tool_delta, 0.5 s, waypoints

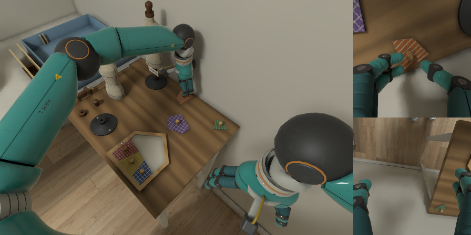R 143 412 88, 0 100 0, -85 0 53, 126, tips 0 -75 146, 12 74 147, -12 74 147. L 38 564 538, 6 100 6, -31 -4 95, 26, tips 0 22 145, 12 -21 146, -12 -20 147. Base. Camera 1418, 1 82 57, 100 -2 0

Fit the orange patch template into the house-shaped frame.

L500499523500500500491t500494500i500505500m500506500
